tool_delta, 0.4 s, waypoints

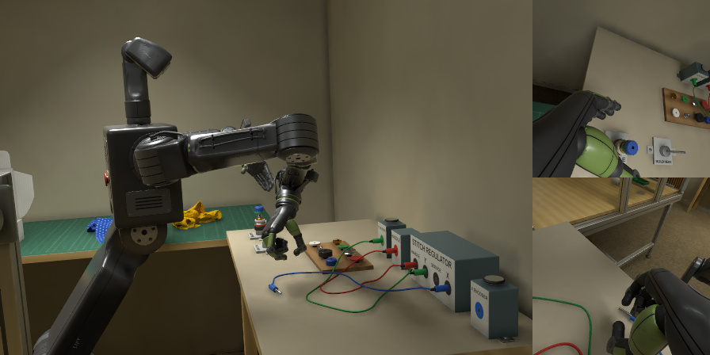R 41 391 1316, 31 89 -33, -81 6 -59, 12, tips 17 28 106, 17 67 108, 6 44 74, -10 40 66, -21 39 59. L -44 278 1945, 3 51 -86, -83 -47 -30, 96, tips 15 12 123, 21 -106 124, 4 -106 125, -13 -107 122, -28 -104 102. Base. Camera 471, -1 14 99, 100 5 0

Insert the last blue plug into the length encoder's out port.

R433529504483501520501t500500500i500500500m500500500r500500500l500500500 L500500500 B500500500
